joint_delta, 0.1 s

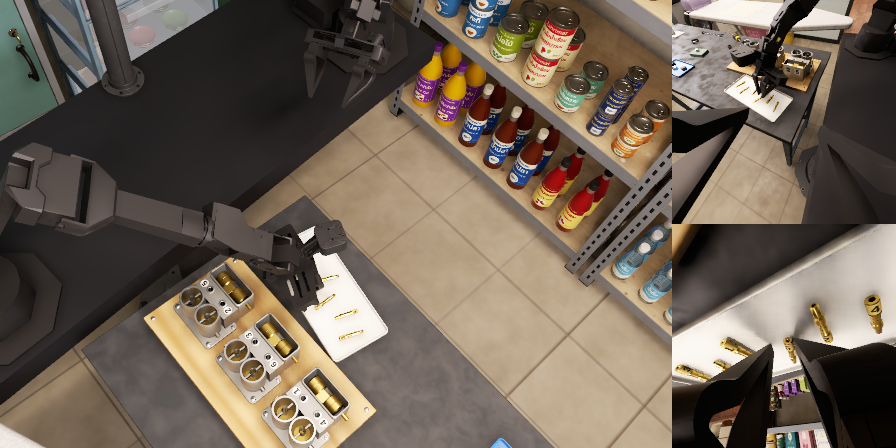R joints 48 31 94 13 25 -25, 413 -44 840, 27 44 -86, -88 47 -3, 20. L joints 56 -26 133 25 21 131, 240 144 1050, 32 -75 -58, -94 -20 -26, 66. Camera 719 -454 1914, -29 42 -86, 73 68 8

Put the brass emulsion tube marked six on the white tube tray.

R502485500494516509500
